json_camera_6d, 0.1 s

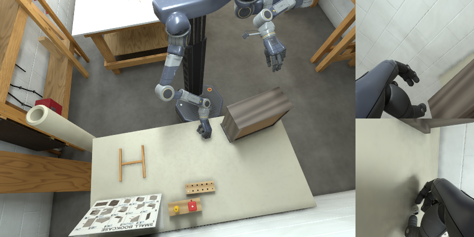R 165 123 1299, -45 73 51, 68 65 -34, 13, tips 17 27 106, 17 67 108, 6 44 75, -10 40 66, -22 39 60. L 481 -263 936, 32 74 59, -12 -59 80, 44, tips 15 -17 124, 24 -76 125, 7 -77 125, -10 -40 66, -22 -39 60. Base. Camera 2031, -8 -40 -91
{"right": {"position": [0.165, 0.123, 1.299], "rotation": [0.587, -0.195, 0.786, 0.676, 0.652, -0.343], "gripper": 0.013, "thumb": [0.017, 0.027, 0.106], "index": [0.017, 0.067, 0.108], "middle": [0.006, 0.044, 0.075], "ring": [-0.010, 0.040, 0.066], "little": [-0.022, 0.039, 0.060]}, "left": {"position": [0.481, -0.263, 0.936], "rotation": [-0.940, 0.325, 0.102, -0.116, -0.586, 0.802], "gripper": 0.044, "thumb": [0.015, -0.017, 0.124], "index": [0.024, -0.076, 0.125], "middle": [0.007, -0.077, 0.125], "ring": [-0.010, -0.040, 0.066], "little": [-0.022, -0.039, 0.060]}, "base": [0.000, 0.000, 0.000]}

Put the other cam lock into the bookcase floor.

{"right": {"position": [0.165, 0.123, 1.301], "rotation": [0.587, -0.196, 0.786, 0.676, 0.652, -0.343], "gripper": 0.013, "thumb": [0.018, 0.028, 0.106], "index": [0.017, 0.066, 0.108], "middle": [0.006, 0.043, 0.075], "ring": [-0.010, 0.040, 0.066], "little": [-0.021, 0.039, 0.060]}, "left": {"position": [0.481, -0.263, 0.936], "rotation": [-0.940, 0.325, 0.102, -0.116, -0.586, 0.802], "gripper": 0.044, "thumb": [0.015, -0.018, 0.124], "index": [0.024, -0.076, 0.125], "middle": [0.007, -0.077, 0.125], "ring": [-0.010, -0.040, 0.066], "little": [-0.021, -0.039, 0.060]}, "base": [0.000, 0.000, 0.000]}
